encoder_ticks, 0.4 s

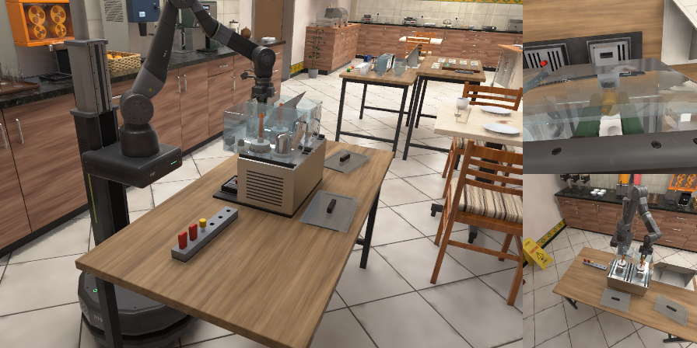R joints -45 31 86 0 62 45, 445 293 273, 0 0 -100, 0 100 0, 21. Torso joints 455. Base. Camera 1081 -1108 714, -37 83 -42, 90 42 4
1535,2405,3028,2047,2757,2564,21,455,0,0,2048

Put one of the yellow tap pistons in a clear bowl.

1535,2415,3036,2047,2740,2563,0,455,0,0,2048
